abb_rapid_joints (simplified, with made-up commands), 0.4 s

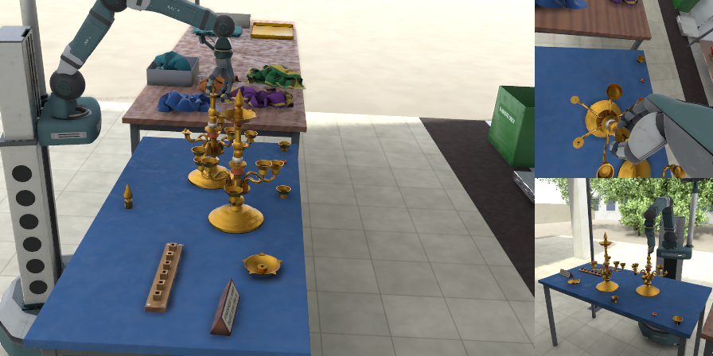R joints 9 25 85 70 -34, 540 -86 319, -54 -25 -80, 73 33 -60, 25, tips 15 27 124, 21 66 125, 4 69 125. Torso joints 582. Base. Camera 260 -2044 931, 22 88 -42, 97 -22 4
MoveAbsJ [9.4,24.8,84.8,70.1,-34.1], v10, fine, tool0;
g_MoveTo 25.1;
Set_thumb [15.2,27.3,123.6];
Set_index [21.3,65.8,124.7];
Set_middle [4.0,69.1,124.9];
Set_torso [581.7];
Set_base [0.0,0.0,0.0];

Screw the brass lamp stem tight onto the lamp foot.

MoveAbsJ [13.0,24.1,86.1,69.9,14.6], v40, fine, tool0;
g_MoveTo 9.6;
Set_thumb [15.4,34.3,122.0];
Set_index [21.3,62.4,123.8];
Set_middle [4.0,66.6,123.8];
